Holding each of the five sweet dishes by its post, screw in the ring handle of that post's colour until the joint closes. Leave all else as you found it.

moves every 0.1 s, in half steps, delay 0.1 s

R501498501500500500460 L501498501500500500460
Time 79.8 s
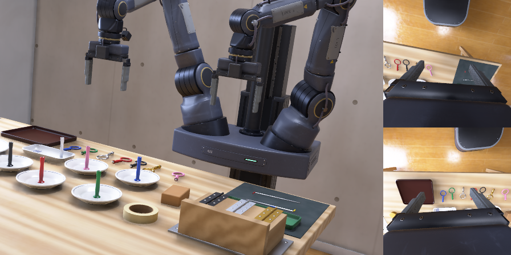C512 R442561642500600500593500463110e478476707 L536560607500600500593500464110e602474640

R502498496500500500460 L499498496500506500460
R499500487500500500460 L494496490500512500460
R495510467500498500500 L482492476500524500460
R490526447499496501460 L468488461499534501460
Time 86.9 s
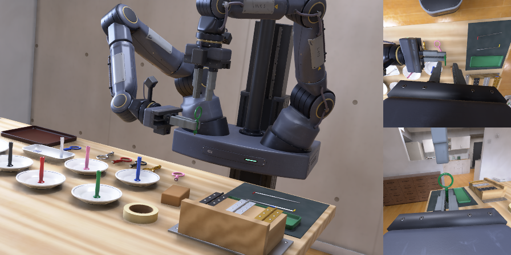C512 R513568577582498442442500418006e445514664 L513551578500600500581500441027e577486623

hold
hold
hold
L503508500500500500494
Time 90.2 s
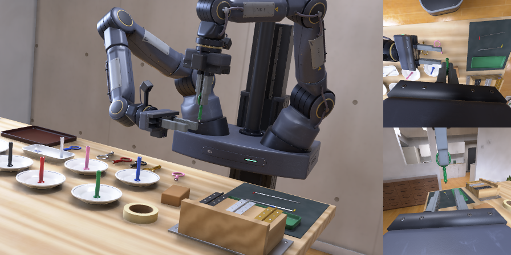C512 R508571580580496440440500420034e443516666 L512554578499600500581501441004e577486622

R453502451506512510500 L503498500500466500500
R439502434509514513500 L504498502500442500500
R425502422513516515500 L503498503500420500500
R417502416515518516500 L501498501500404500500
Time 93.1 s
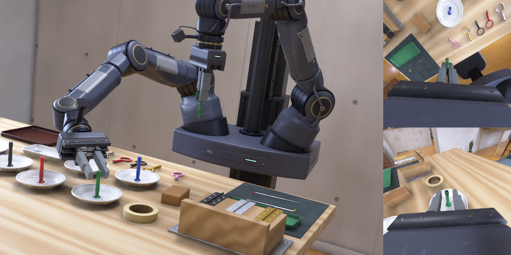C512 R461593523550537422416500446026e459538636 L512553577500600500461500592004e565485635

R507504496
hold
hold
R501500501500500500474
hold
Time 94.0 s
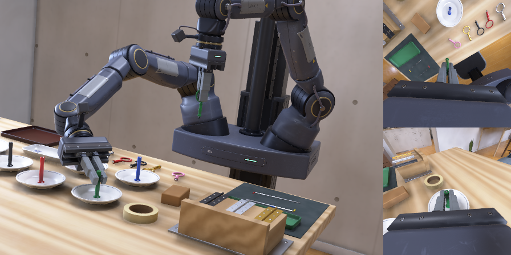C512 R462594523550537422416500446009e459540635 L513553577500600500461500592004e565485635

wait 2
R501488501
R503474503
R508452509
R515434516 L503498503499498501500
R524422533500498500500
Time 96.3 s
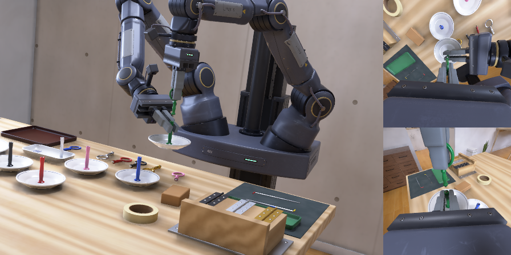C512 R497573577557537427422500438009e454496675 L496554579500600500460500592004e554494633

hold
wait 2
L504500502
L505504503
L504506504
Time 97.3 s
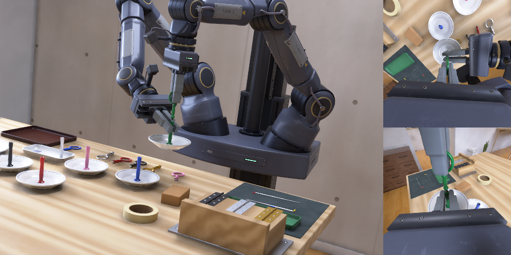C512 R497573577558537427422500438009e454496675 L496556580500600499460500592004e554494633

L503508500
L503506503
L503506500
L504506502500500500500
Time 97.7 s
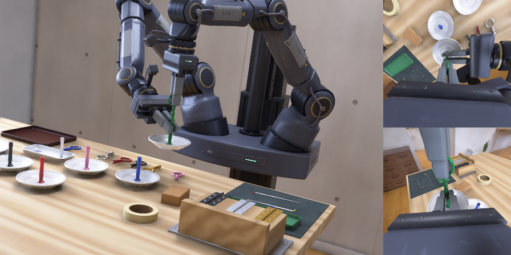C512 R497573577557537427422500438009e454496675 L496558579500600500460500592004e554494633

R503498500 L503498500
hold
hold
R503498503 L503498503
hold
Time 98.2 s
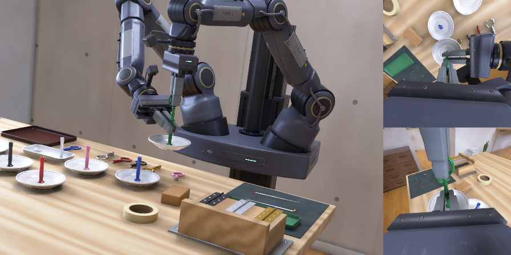C512 R497573577558537427422500438009e454497675 L496558579500600500460500592004e554494633

hold
hold
L503500500500508500500
L503500500500546500500
L503500500500588500500
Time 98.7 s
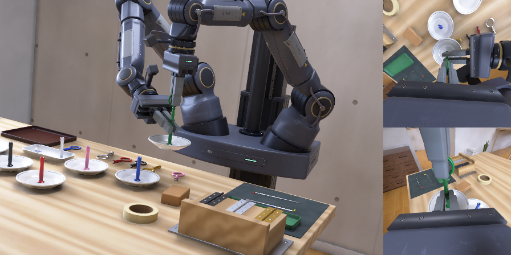C512 R497573577557537427422500438009e454496675 L496558579500600500462500592004e554494633

L504500502500612500500
L504500502500618500500
L503500503500618500500
L501500501500616500500
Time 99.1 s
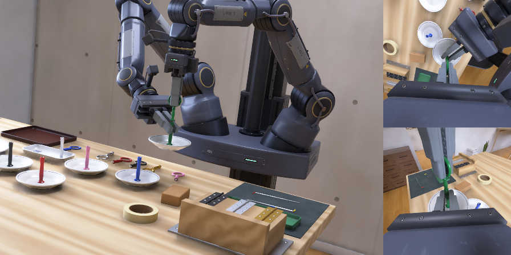C512 R497573577558537427422500438009e454496675 L496558579500600499541501591004e557493629

L503500503500618500500
L504500502501616499500
L504500502501618499500
L503500503501618499500
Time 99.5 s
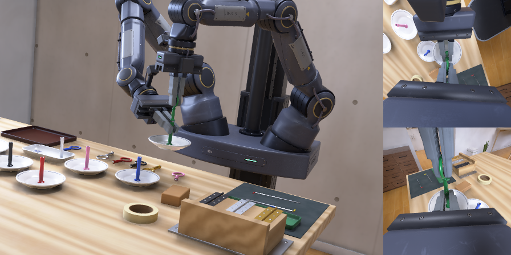C512 R498573577558537427422500438009e454496675 L496558579500600499595500531004e560494625

L503500503501618499500
L504500504501618499500
L505500503501618499500
L505500503501618499500
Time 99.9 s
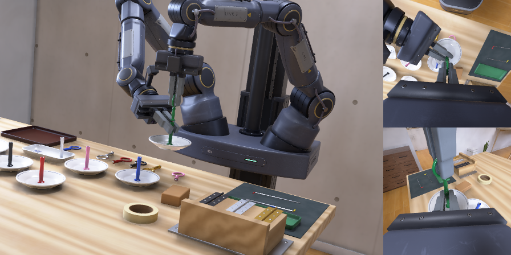C512 R498573577558537427422500438009e454496675 L496558579500600499592500460004e562494622

L504500502501616499500
L504500502500620497500
L504500502500620497500
L505500503500618497500
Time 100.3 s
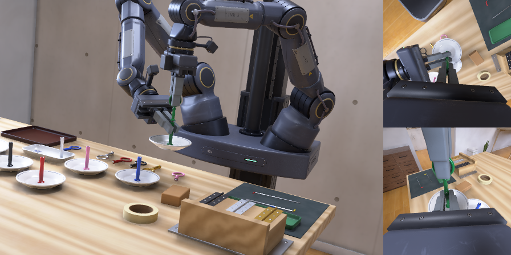C512 R498573577558537427422500438009e454496675 L496558579499600499522500402004e565496618

L504500502500618500500
L506500500500616500500
L506500500499616499500
L504502502499618499500
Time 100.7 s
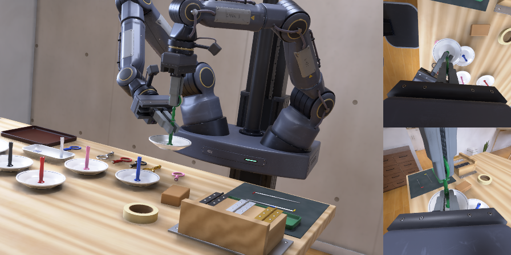C512 R498573577557538427422500438009e454496675 L496558579499600500451499413004e566497615

L504502502499616499500
L506500500499618499500
L506500500499616499500
L503500500499616499500
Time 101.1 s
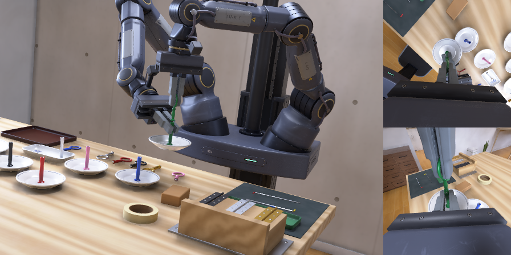C512 R498573577557537427422500438009e454496675 L496558580499600500402499479004e568499612

L503500500499618499500
L503500500500612500500
L503496500500570500500
L503494500500528500500
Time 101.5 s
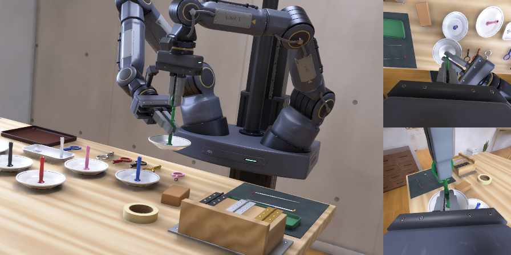C512 R497573577557538427421500438009e454496675 L496558579500600500422500562004e569501609

hold
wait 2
L504496502500500500540
L504496502500500500540
L503498500499500501540
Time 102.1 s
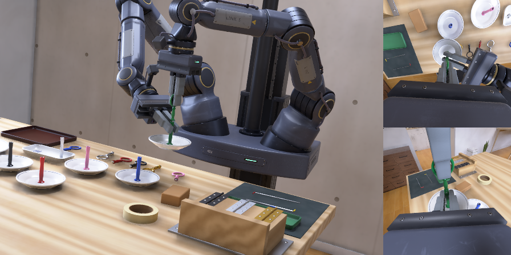C512 R498573577558537427422500438009e454496675 L496558579500600500425500566004e569501609

L501498501499500501540
L503498503500500500529
hold
hold
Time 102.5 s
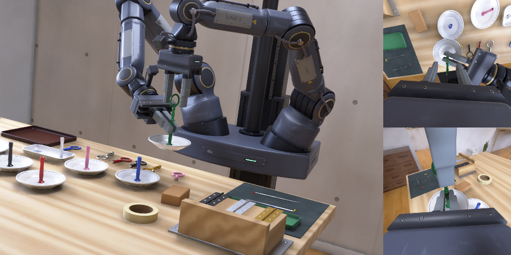C512 R497573577557537427422500438009e454496675 L496557579500600500425500566044e569501609

hold
hold
L501500501
L501500501500476500500
L503500500500432500500
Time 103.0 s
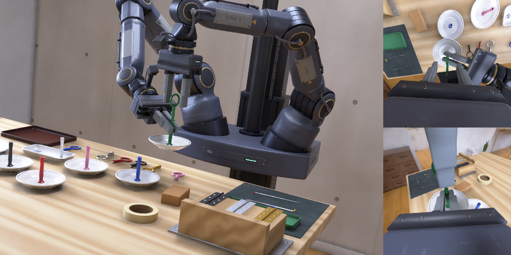C512 R497573577558537427422500438009e454496675 L496558579500600500422500562046e569501609

L503498500500396500500
L504498502500382500500
L503498503500382500500
L501498501500384500500
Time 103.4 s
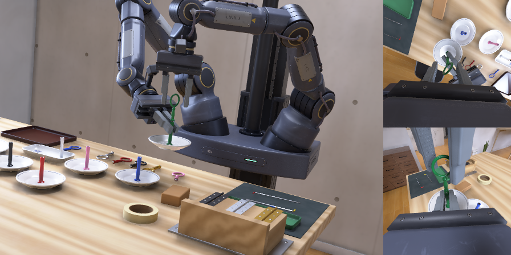C512 R497573577558537427422500438009e454496675 L496558579500600500401500490046e568499612

L501498501500382500500
L503498500499382501500
L504498502500384500500
L504498502500384500500
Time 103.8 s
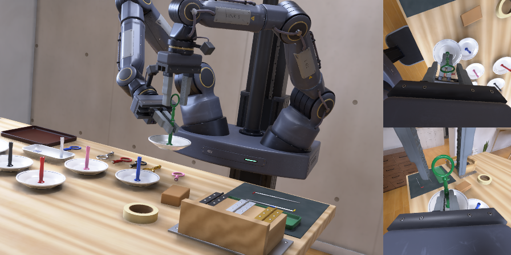C512 R497573577558537427422500438009e454496675 L496558579500600500442500419046e566497615

L501500501500384500500
L501498501500382500500
L501498501500382500500
L504498502500384500500
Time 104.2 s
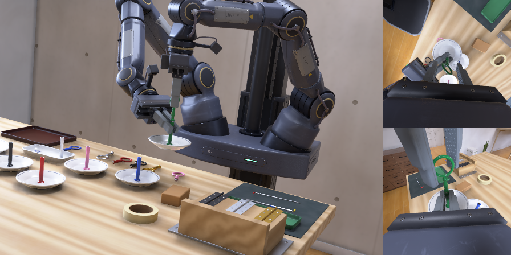C512 R497573577558537427422500438009e454496675 L496558579500600500521500402046e564496619

L504500502499384501500
L504498502500382503500
L501498501501382501500
L501498501501382501500
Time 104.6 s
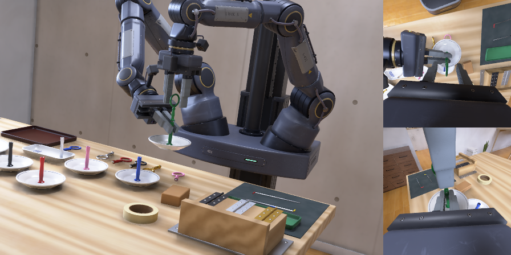C512 R497573577558537427422500438009e454496675 L496558579500600500581500441046e563494622

L501498501500384500500
L504498502500384500500
L504498502500382500500
L503500500500384500500
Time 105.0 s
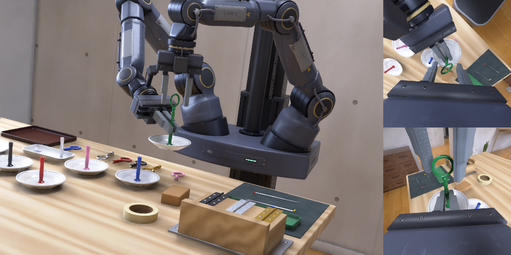C512 R497573577558537427422500438009e454496675 L496558579500600500595500531046e559494626

L501498501500384500500
L501498501499384501500
L503498503499382501500
L504500502501382501500
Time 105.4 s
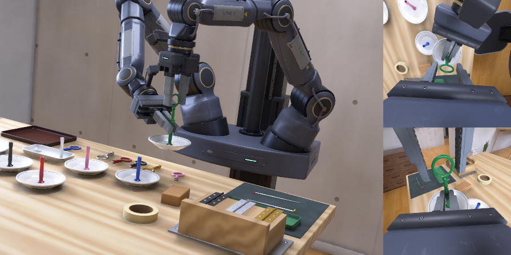C512 R497573577558537427422500438009e454496675 L496558579500600500542500591046e556494630

L503498500501382501460
L503498500500382500460
L503498503499406501460
L503498503499452501500
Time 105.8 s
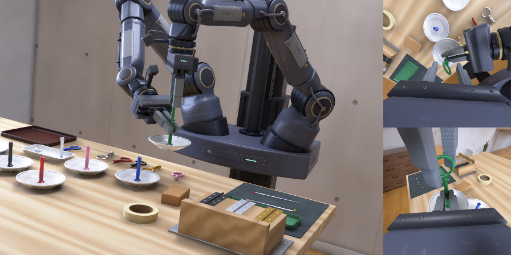C512 R497573577558537427422500438009e454496675 L496558579500600500465500594033e554494633

L503498500500486500467
L503498500
hold
hold
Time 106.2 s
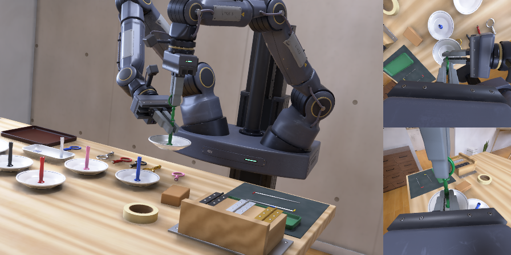C512 R497573577558537427422500438009e454496675 L496558579500600500459500591005e553494633

hold
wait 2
L503500500500546500500
L503500500500592500500
L504498502500616500500
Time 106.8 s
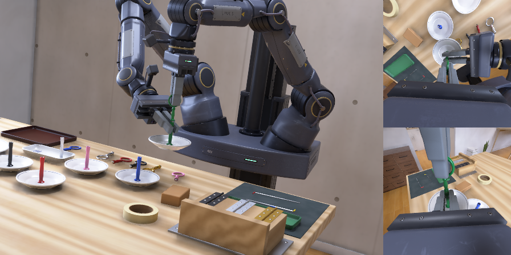C512 R497573577557537427422500438009e454497675 L496558579500600500480500598004e554494632

L504498502500618500500
L503500503500616500500
L503500503500616500500
L503500503500618500500
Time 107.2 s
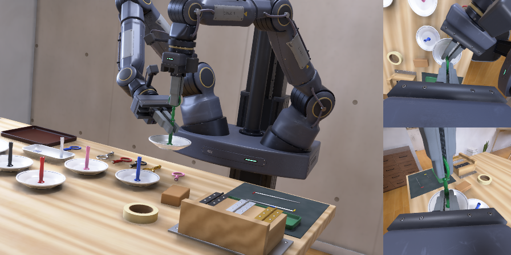C512 R497573577557537427422500438009e454496675 L496558579500600499549500587004e557493629

L503498503501618499500
L503500503501618499500
L503500503501618499500
L504500502501618499500
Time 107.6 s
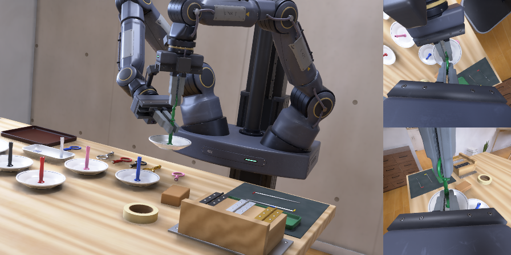C512 R497573577558537427422500438009e454496675 L496558579500600499598500522004e560494626

L504500502501618499500
L504500502501620499500
L505500503501616499500
L505500503501616499500
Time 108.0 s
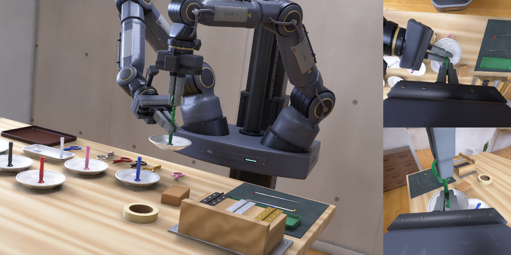C512 R498573577558538427422500438009e454496675 L496558579500600499581500442004e562494622

L505500503501616499500
L504500502501618499500
L504500502500618500500
L504500502499616499500
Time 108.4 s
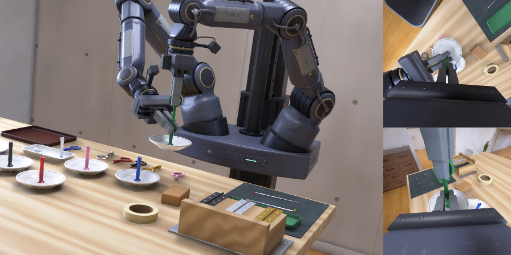C512 R498573577558538427422500438009e454496675 L496558579499600500502500400004e565496617

L504500502499618499500
L504500502500616497500
L506500500500618497500
L506500500500618500500
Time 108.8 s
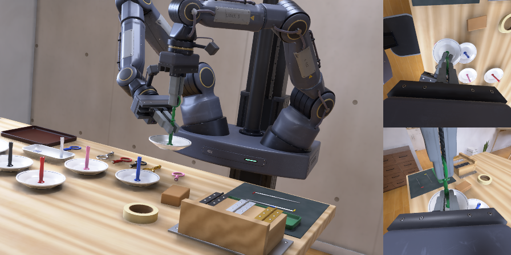C512 R498573577558537427422500438009e454496675 L496558580500600500435500424004e566497615

L506500500500616500500
L504500499499618499500
L503500500499618499500
L503500500499616499500
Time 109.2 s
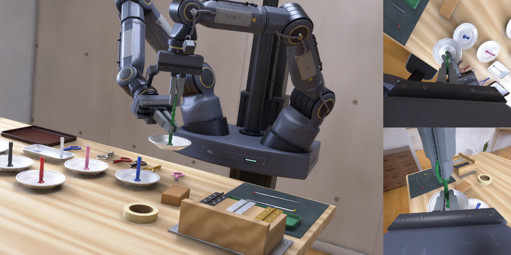C512 R498573577557538427422500438009e454496675 L496558580500600500400500498004e568499612

L504500502500610500540
L504500502500572500540
L503500500500532500540
R501496501 L503498500500508500540
